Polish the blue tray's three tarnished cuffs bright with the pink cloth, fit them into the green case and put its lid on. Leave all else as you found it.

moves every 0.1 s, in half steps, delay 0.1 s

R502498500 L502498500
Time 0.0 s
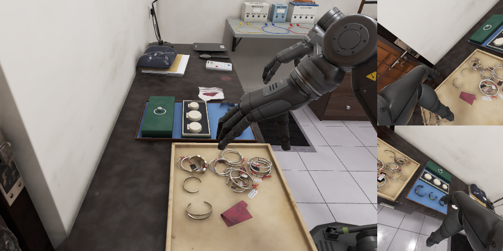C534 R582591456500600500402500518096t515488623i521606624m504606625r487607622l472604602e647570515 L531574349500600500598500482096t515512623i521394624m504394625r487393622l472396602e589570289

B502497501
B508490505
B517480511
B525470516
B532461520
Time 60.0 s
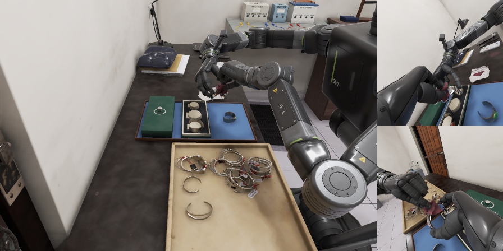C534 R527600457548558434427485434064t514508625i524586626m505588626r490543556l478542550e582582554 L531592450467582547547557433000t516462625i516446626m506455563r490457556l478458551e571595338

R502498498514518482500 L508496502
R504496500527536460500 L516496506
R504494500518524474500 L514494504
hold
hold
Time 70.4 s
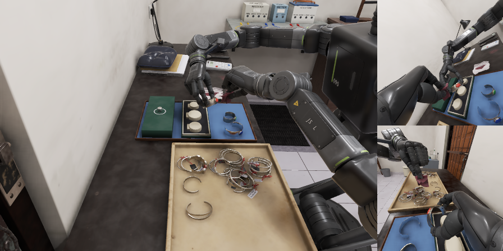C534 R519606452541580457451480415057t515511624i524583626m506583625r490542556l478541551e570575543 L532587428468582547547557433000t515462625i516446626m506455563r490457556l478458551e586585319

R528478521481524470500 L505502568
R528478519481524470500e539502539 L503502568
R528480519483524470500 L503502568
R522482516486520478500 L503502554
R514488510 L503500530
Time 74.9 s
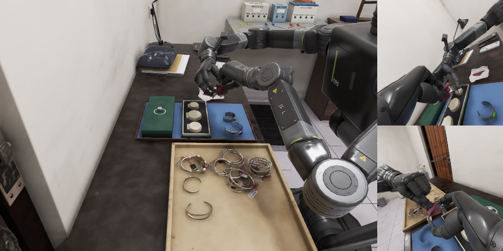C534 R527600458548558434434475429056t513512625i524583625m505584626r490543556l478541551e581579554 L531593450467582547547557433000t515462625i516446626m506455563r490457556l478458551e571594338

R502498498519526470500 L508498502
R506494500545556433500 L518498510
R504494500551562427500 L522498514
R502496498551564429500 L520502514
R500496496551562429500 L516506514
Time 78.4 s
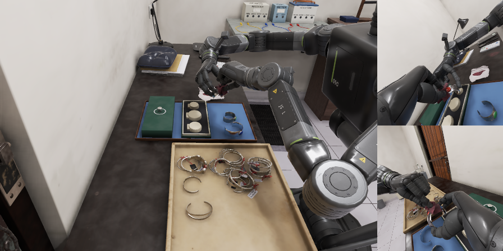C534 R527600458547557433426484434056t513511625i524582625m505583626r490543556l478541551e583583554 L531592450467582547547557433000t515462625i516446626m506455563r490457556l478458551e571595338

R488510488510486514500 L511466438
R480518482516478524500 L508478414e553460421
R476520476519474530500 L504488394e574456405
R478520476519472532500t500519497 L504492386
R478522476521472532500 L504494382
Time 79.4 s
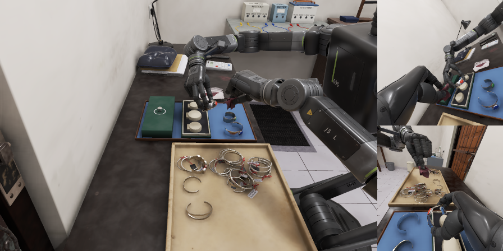C534 R517610451537587468463482409056t513511624i524582625m505583626r490543556l478541551e567580538 L533586416467582547547558433000t515462625i516446626m506455563r490457556l478458551e596580310

R480522478519474532500
R480522478519472532500
R480522480519472532500
R480524480521472532500
R480526480521474532500
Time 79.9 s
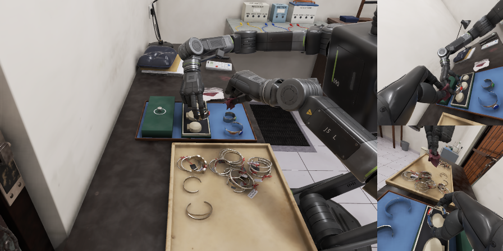C534 R511616446518598488488490401056t513511624i524582625m505583626r490543556l478541551e561577528 L533586416467582547547557433000t515462625i516446626m506455563r490457556l478458551e596579311

R484524482516476526500
R490514492510486516500
hold
hold
hold
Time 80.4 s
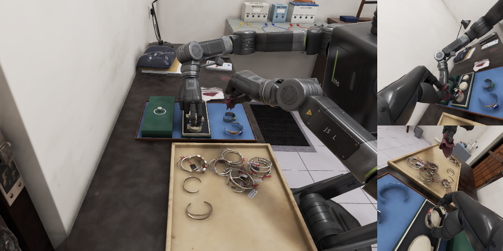C534 R508620444505600500501499400056t513511624i524582625m505583626r490543556l478541551e558576521 L533586416467582547547558433000t515462625i516446626m506455563r490457556l478458551e596579311

hold
hold
L502498502
L502498504
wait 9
Rt500519498m501489498
hold
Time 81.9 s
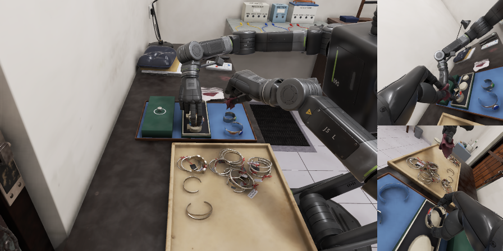C534 R508620444505600499501499400056t513511624i524582625m505583626r490543556l478541551e558576521 L533586417467582547547558433000t515462625i516446626m506455563r490457556l478458551e596580311

hold
hold
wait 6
R502504500500502500500
R502512500502506498500
R502518500
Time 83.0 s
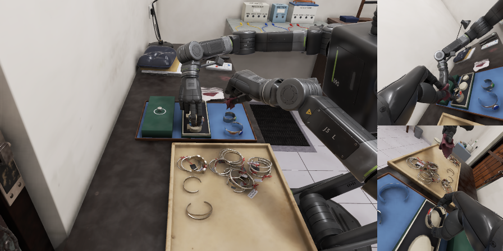C534 R508621444505600499501499400056t512511624i525582625m506583626r490543556l478541551e558576521 L533586417467582547547558433000t515462625i516446626m506455563r490457556l478458551e596580311

R502518502
R502516502t502519498
R502514502 L502498502
R502512502
R502508502
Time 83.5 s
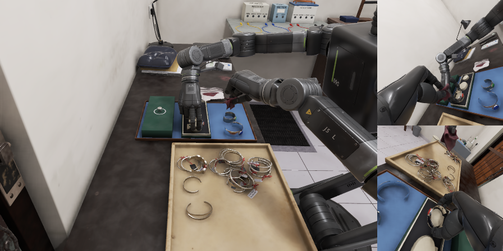C534 R508625444506600500499500400056t512511624i525582625m506583626r490543556l478541551e558578521 L533586417467582547547557433000t515462625i516446626m506455563r490457556l478458551e596580311

hold
hold
R502498500
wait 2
R502496502t501512499i499495500m500493499
R502494502t500502500i500499500m500499500
Rt500499500i500501500m500501500
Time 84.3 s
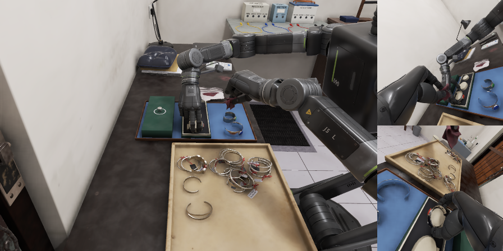C534 R508626444506600500499500400057t513511624i525582626m506583626r490543556l478541551e558579521 L533586417467582547547558433000t515462625i516446626m506455563r490457556l478458551e596580311

R502492502t500499500i500502500m500502500
R502484502t500498500i500502500m500502500
R504474502500502500500t500498500i500503500m500503500e498482506
R514464500500512502500t501493500i500507500m500507500r500499502l500499501
R530462499500526502500t502490500i499510500m501509500r500499504l500499503
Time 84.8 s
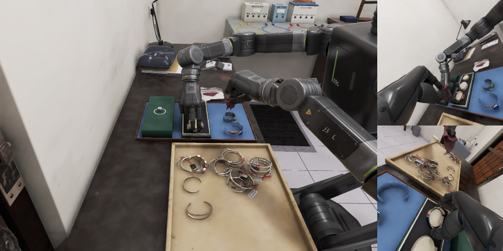C534 R508623444506600500498500400063t512508624i525585626m506587626r490543556l478541551e558577521 L533587417467582547547557433000t515462625i516446626m506455563r490457556l478458551e596580311

R550468499500536504500t502492500r500497505l501497504
R566480501500542502500r500499506l501499506
R574490499500544502500r500500504l500500504
R572496499500544502500r500500504l500500502
R570500497500544502500r500500502l500500502e521476536
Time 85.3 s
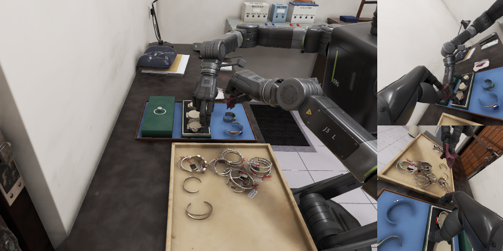C534 R521618444503600500468501405081t514499624i524594626m506595626r490541563l478539557e563572534 L533586417467582547547558433000t515462625i516446626m506455563r490457556l478458551e596580311

R568502499500546502500r500500502
R568504497502546502500
R568504499502546502500r500500501l501500501
R566504497502544502500
R562504499500542502500
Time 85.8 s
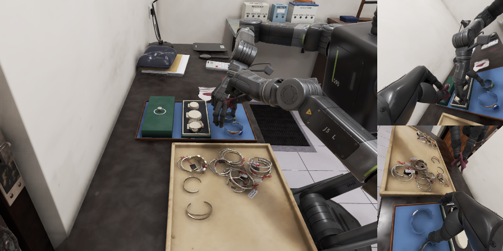C534 R536619443501600500436500423081t515499624i524594626m507595626r490541566l479539559e567568539 L533586417467582547547558433000t515462625i516446626m506455563r490457556l478458551e596580311

R542502497500528502500
R520498500
hold
hold
hold
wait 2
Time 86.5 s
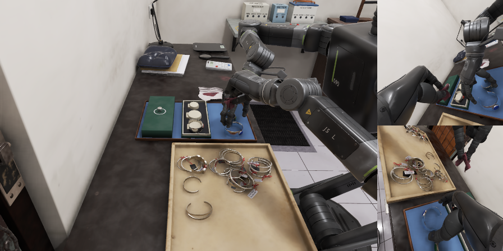C534 R543620443500600500425500434081t515499624i524594626m507595626r490540566l479539559e566570538 L533586417467582547547558433000t515462625i516446626m506455563r490457556l478458551e596580311

hold
hold
hold
R502498502
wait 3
R500512500500498500500
R500526500500496500500
R500536500
R502534500
R502526500500498500500
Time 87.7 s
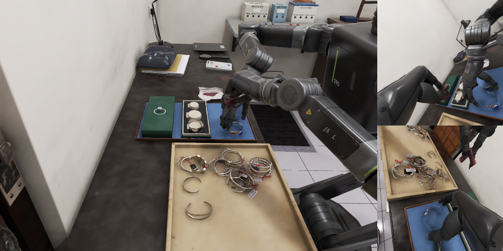C534 R543624443500600500426500433081t515499624i524594626m507595626r490540566l479539559e566572539 L533586417467582547547557433000t515462625i516446626m506455563r490457556l478458551e596580311

R502520500
R502510502
R502504502
hold
hold
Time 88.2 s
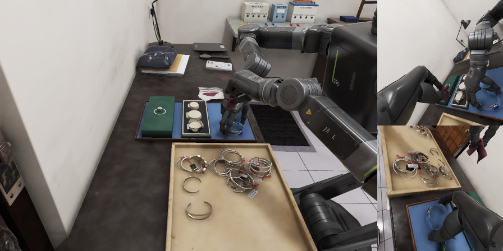C534 R543628443500600500427500432078t515500624i524593626m506593625r490540566l479539559e567575539 L533586417467582547547557433000t515462625i516446626m506455563r490457556l478458551e596580311

Rt500504500i500497500m500497499
Rt500505500i500496500m500496499
Rt500505500i500496500m500496500
Rt500505500i500496500m500495500
Rt500505500i500496500m500495500
Rt500505500i500496500m500495500
Rt501500500i500496500m499500500
Rt500501500i499500500m500499500
Rt500509500i500497500m500496500r500500499l500500499
Rt500517500i500495500m500493499r500500497l500500497
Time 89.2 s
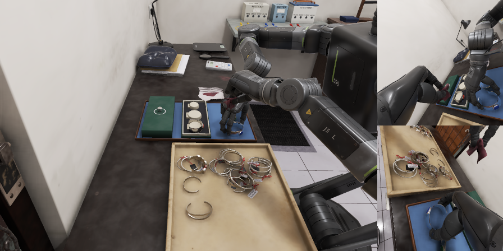C534 R543628443500600500427500432068t515505624i523587626m506588625r490540566l479539559e567575538 L533586417467582547547557433000t515462625i516446626m506455563r490457556l478458551e596580311

R502494500t501520499i500492500m500491499
R502478500t501518499r500500497
R500460502t501518499i499491500m500490499r500500497l501501498e496470502
R496450504500496500500l501501498
R486456510500490500500r500500497l501501498
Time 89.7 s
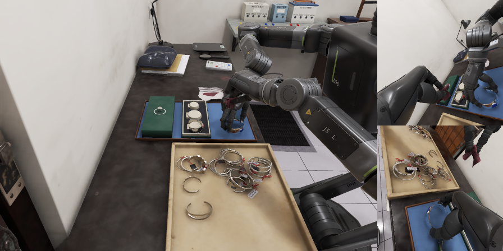C534 R542624443500600500427500432065t515508625i524587626m506588625r490540562l479540556e566573539 L533587417467582547547557433000t515462625i516446626m506455563r490457556l478458551e596580311

R468470521500478500500r500500497l500500498
R451484533500468500500
R441492541500460500500r500501497l500500498
R435496543498456500500
R433496543498454500500
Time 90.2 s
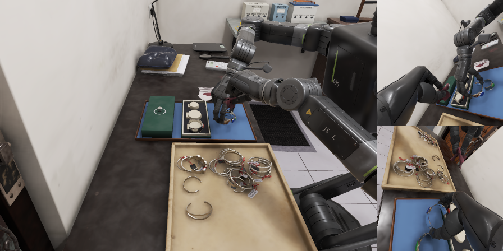C534 R533619449500600501444501417065t515507625i524587626m506588625r490541558l479540553e569567543 L533586417467582547547557433000t515462625i516446626m506455563r490457556l478458551e596580311

R433498541500454500500r500501499l500501499
R435498541500454502500
R439498539500456502500
R443500539500458502500r499501499l500501499
R447500535500462500500
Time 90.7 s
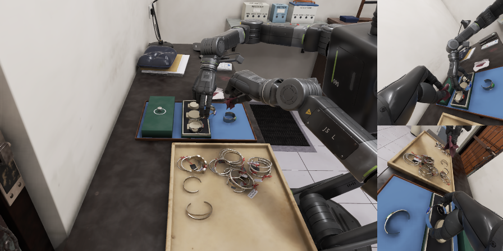C534 R517619458500600500476500403065t515507625i524587626m506588625r490542557l478541551e569570543 L533586417467582547547557433000t515462625i516446626m506455563r490457556l478458551e596580311

R453504533500464500500
R458502527500470500500
R474502516500480502500
Re492494488
hold
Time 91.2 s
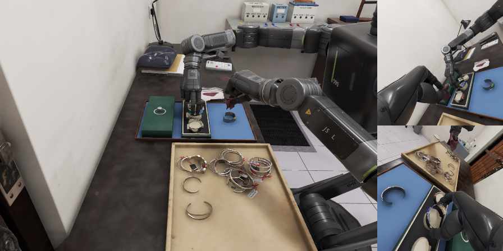C534 R507620464500600500500500400065t515507625i524587626m506588625r490543556l478542551e565573536 L533586417467582547547557433000t515462625i516446626m506455563r490457556l478458551e596580311

hold
hold
hold
hold
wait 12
R502506500500496498500
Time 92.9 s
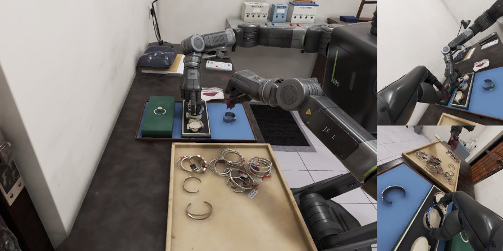C534 R507620464500600500500500400065t515507625i524587626m506588625r490543556l478542551e565572536 L533586417467582547547557433000t515462625i516446626m506455563r490457556l478458551e596580311

R502514502500492498500
R504520502500492498500
R502516502
R502514500498500500500
R502512502496500500500
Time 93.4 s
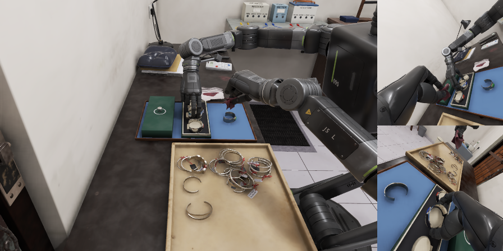C534 R507624464501600500504500400065t515507625i524587626m506588625r490543556l478542551e564574535 L533586417467582547547557433000t515462625i516446626m506455563r490457556l478458551e596580311

R502510502496500500500
R502506502496500500500
hold
hold
R502500500
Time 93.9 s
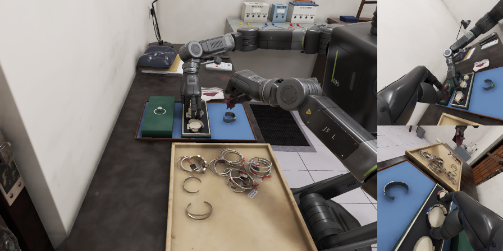C534 R507626464501600497504497400065t515507625i524587626m506588625r490543556l478542551e565576536 L533586417467582547547557433000t515462625i516446626m506455563r490457556l478458551e596580311

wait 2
R502498502t500511500i499495500m500494500
R502496504t500502500i500499500m500499500
R502494504t500499500i500501500m500501500
R502492502t500499500i500502500m500502500
R502484502t500499500
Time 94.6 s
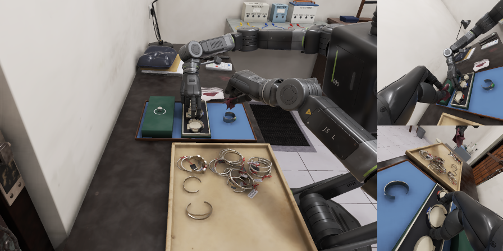C534 R508626465501600497504497400067t515506625i524588626m506589625r490543556l478542551e565576536 L533586417467582547547557433000t515462625i516446626m506455563r490457556l478458551e596580311

R504474502
R522462500500508500500
R544460499502516500500
R576470497502524500500m500499500r500500503l500498504e541476561
R600484496502530500500t500499500r500499504l500499503e551476569
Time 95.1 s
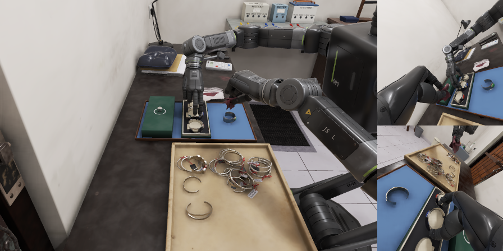C534 R511620465501600498499498400069t515505625i524589626m506590626r490543556l478542551e567573539 L533586417467582547547558433000t515462625i516446626m506455563r490457556l478458551e596580311

R610496494502532500500r500498507l501498506e555480567
R606502496502532500500r500499504e553484557
R602506494500530500500r500501504l500500503e547488545
R594506494500528500500r500500502l500500502
R566504495500520498500r500500502
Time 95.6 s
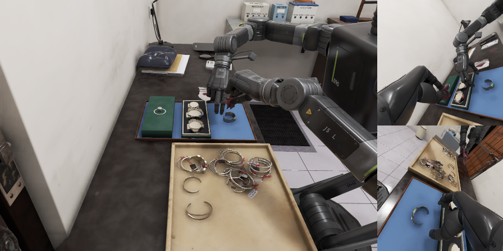C534 R534619464500600500475500403070t515504625i524589626m506589626r490541563l478539557e579568554 L533586417467582547547558433000t515462625i516446626m506455563r490457556l478458551e596580311

hold
R506498500r500500501l501500501
Rr500499501
R502498500
Rr500499501l500500501
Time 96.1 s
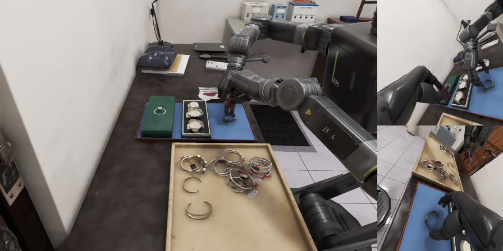C534 R542620463501600500466500406070t515504625i524589626m506589626r490541565l479539559e582568557 L533587417467582547547557433000t515462625i516446626m506455563r490457556l478458551e596580311

hold
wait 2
R498514502502502502500t500501500i500498500m500498500
R494528504502504502500t500502500i500499500m500499500
R496536504t501508500i500496500m500496499r500500498l501500499
R498532502t500501500i499500500m500499500r501500500l501500500
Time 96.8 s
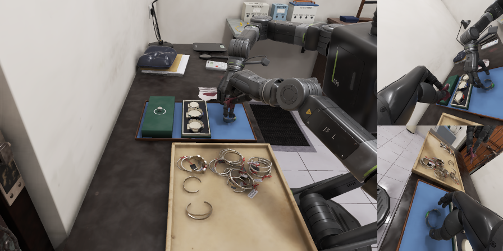C534 R541623464500600501465501406067t515505625i524588626m506588626r490540566l478539560e582569556 L533586417467582547547557433000t515462625i516446626m506455563r490457556l478458551e596580311

R500526500t500506500i500496500m500496500r500500499l500500499
R502520500t500498500i500501500m500501500r500500501l500500501
R502512500
Ri500501500
hold
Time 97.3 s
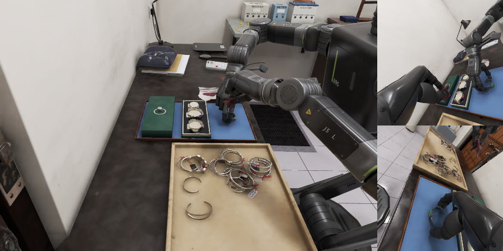C534 R541629464500600501465500406064t515508625i524587626m506587625r490540566l479539560e582572556 L533586417467582547547557433000t515462625i516446626m506455563r490457556l478458551e596580311

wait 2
Rt500504500i500496500m500495500
hold
Ri500496500m500495500
Rt500504500i500495500m500495500
Rt500504500i500495500m500495500
Ri500495500m500495500
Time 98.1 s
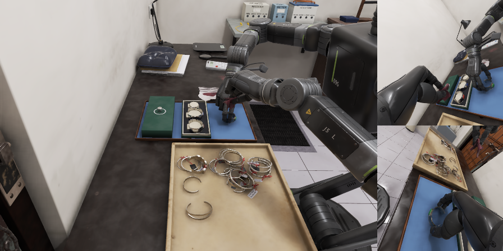C534 R541629464500600501465500406055t515511625i524582626m506581625r490540566l479539560e582572556 L533586417467582547547557433000t515462625i516446626m506455563r490457556l478458551e596580311

Rt500499500i500495500m501500500
Rt500503500i500499500m500499500l500500499
Rt500510499i500497499m500496499r500500498l500500498
Rt501518498i499494499m500492499r500500497l501500497
R500484502496502494500t501518497i499492499m500492498
R500464502488508486500t501518497i499490499m500490498r500500497l501501497
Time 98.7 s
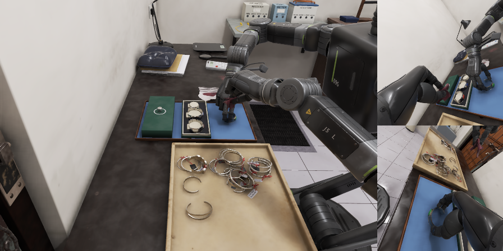C534 R541629464500600501465501406050t515514625i524578625m506579625r490540564l479539558e582572556 L533586417467582547547557433000t515462625i516446626m506455563r490457556l478458551e596580311

R494448502480512480500t501518497r500500497
R490448500476514476500l500500498
R482454498474514474500r500500497l500500498
R480460496473514472500e500500500
R476464494473514472500r500501497l500501498 L502500516
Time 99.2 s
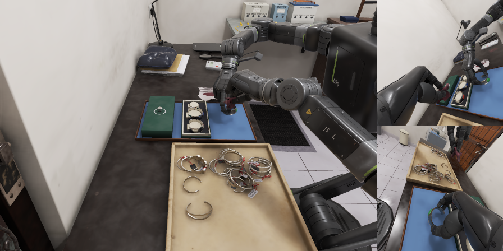C534 R540619463515598485456493410049t515514624i524577625m506578625r490540561l479540555e584571558 L533586417467582547547557433000t515462625i516446626m506455563r490457556l478458551e596580311

R476466494473514472500 L501502540
R476466494473514472500r500501498l500501498 L503502562
R478468494473514472500 L501502570
R478466494473516472500 L503502570
R480468494473516472500r500501499l500501499 L503504568
